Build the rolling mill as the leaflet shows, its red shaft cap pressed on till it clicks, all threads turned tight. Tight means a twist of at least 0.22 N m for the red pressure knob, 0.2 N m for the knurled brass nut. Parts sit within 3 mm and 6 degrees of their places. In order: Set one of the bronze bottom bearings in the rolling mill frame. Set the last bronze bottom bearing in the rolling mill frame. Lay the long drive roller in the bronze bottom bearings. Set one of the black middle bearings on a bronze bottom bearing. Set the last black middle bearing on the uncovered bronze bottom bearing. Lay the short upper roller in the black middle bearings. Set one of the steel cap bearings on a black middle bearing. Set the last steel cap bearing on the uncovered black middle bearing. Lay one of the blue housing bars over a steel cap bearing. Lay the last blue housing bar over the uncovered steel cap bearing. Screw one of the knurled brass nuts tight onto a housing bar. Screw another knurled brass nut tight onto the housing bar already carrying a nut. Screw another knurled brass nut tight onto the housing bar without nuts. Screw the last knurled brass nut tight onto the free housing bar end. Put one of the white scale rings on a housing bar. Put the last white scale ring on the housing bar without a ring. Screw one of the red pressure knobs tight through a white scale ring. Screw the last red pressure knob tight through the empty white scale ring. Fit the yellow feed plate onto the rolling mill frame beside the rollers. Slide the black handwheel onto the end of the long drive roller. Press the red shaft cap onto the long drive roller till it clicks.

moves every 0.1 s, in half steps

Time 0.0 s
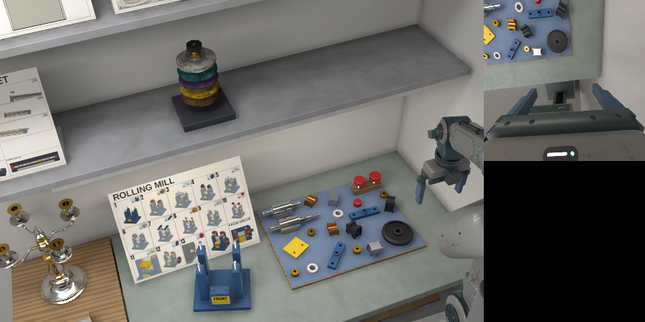C543 R616782504499600501596500528110e617691422

hold
B497500496
B489500487
B478501472
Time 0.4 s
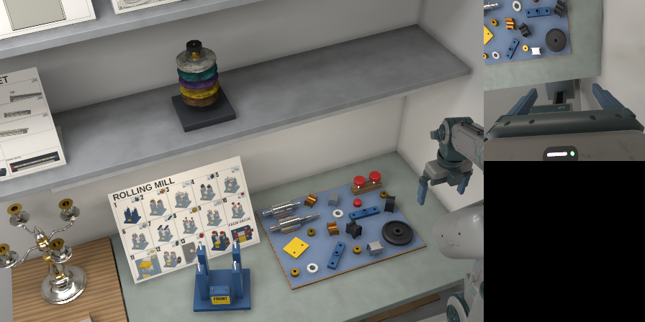C543 R619782502500600500596500527110e617691421

R503498496 B466501458
B456502445
B447503436
R503500496 B441504426
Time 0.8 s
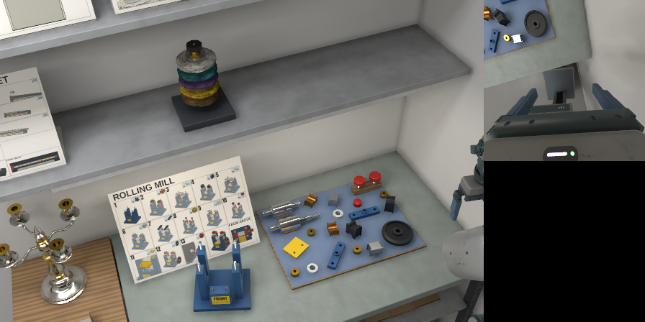C543 R636782487500600500599500514110e624691405

B436505422
B434505419
B433505418
B435505421
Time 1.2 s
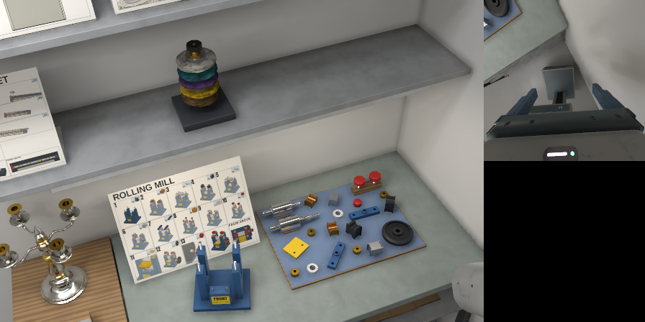C543 R662782450500600501599500488110e629691379

B438505425
B444504433
B452503443
R499500504 B461502455
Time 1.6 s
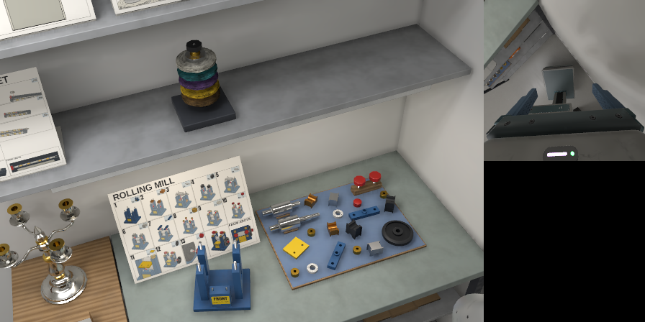C543 R675782420500600501595501470110e629691355

R499500504 B472501467
R499500504 B483501481
B494501495
R499502504 B499501508
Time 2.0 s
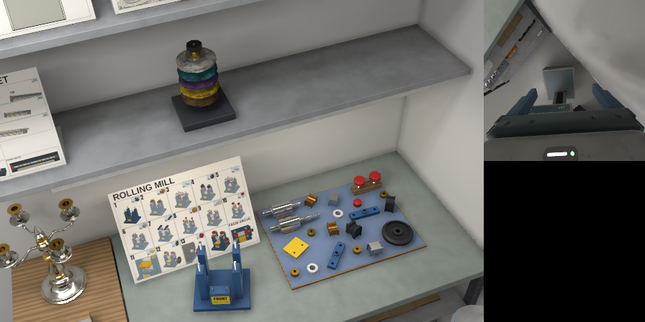C543 R677782412500600501594500466110e628691346

B501501522
R498500502 B501501535
B500501549
B500501560
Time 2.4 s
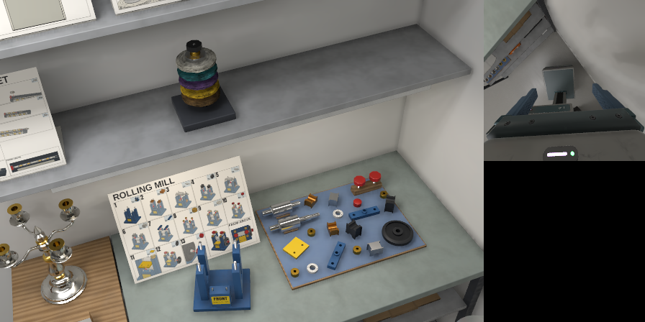C543 R667782419500600501597500476110e626691347

B500501569
B500501576
R498500500 B499501580
B499501584
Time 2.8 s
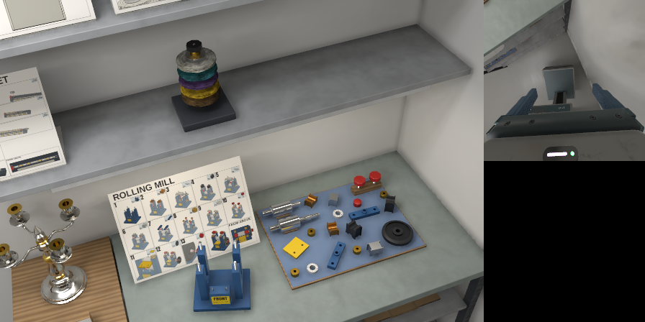C543 R647782427500600501600500497110e622691349

B500501584
B500501582
B500501576
B499501569
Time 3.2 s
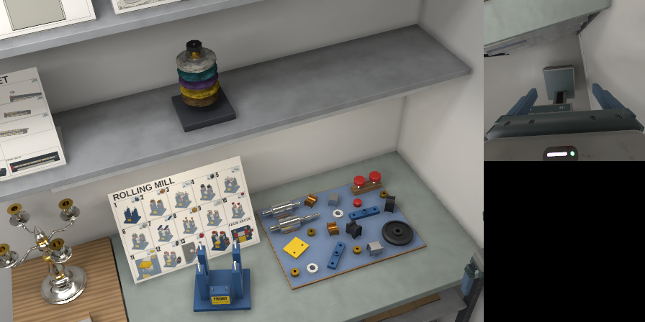C543 R624782431500600501598500519110e617691349

B499501560
B499501548
R502500500 B500501536
B500501522
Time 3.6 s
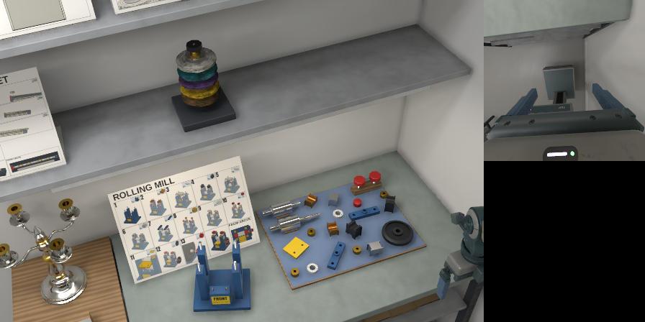C543 R611782430500600501595500531110e614691348

hold
R502500500 B506501501
B517501499
B531501497
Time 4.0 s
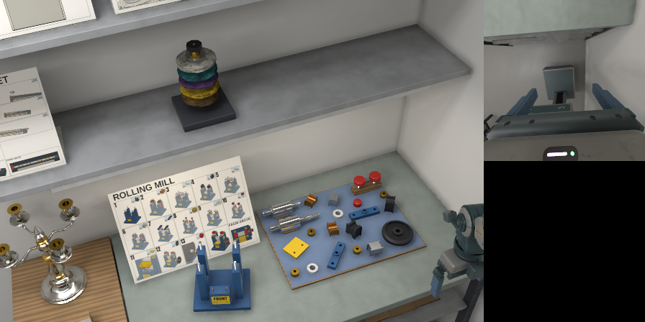C543 R607782434499600501594500534110e613691351

B544500491
B554499488
B562499490
B567499491
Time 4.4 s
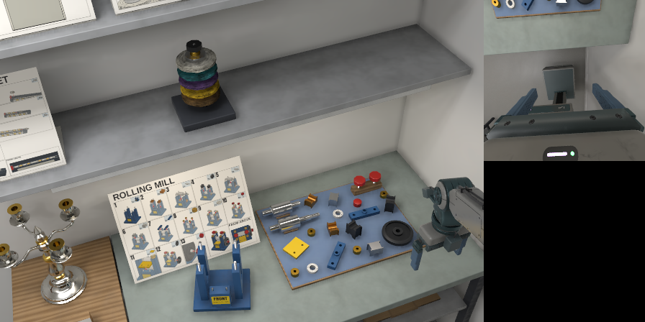C543 R601782452499600501594500534110e606691370

R500500502 B570498493
B570498493
B568498495
B564498497
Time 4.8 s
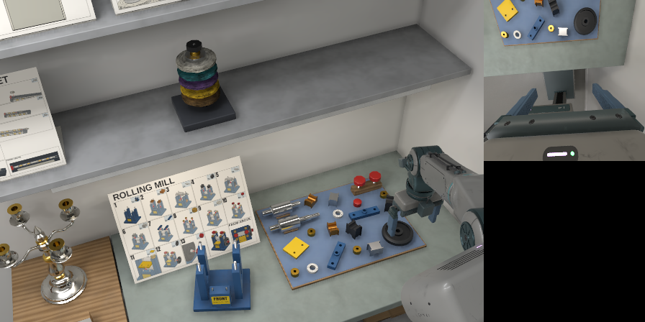C543 R591782481499600500594500533110e597691396

B557498498
B548498499
B536498501
B524498502
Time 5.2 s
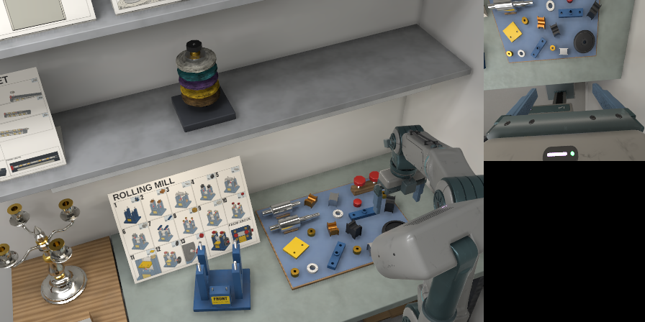C543 R586782499500600500595500532110e590691415

B511498503
hold
hold
hold
